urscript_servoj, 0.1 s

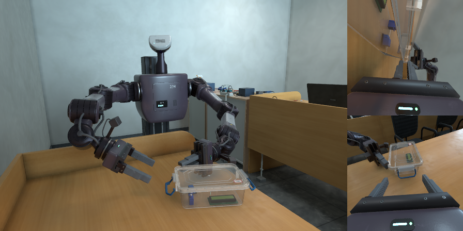R joints 92 32 -99 23 -61 65 -148, 720 -285 840, 33 80 -50, 92 -39 0, 94. L joints 66 9 -72 51 -17 31 146, 688 -162 813, 28 -96 -7, 3 -6 100, 10. Torso joints 508. Camera 1306 -439 1123, -91 37 -20, 38 92 -3
servoj([1.6135, 0.5651, -1.7237, 0.4032, -1.0607, 1.1270, -2.5786]) # right
rq_move(37) # right
servoj([1.1459, 0.1587, -1.2509, 0.8828, -0.3012, 0.5336, 2.5430]) # left
rq_move(231) # left
set_torso([0.508])

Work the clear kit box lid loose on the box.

servoj([1.6137, 0.5657, -1.7231, 0.4038, -1.0616, 1.1264, -2.5792]) # right
servoj([1.1798, 0.1582, -1.2774, 0.8307, -0.3461, 0.6374, 2.5293]) # left
rq_move(254) # left
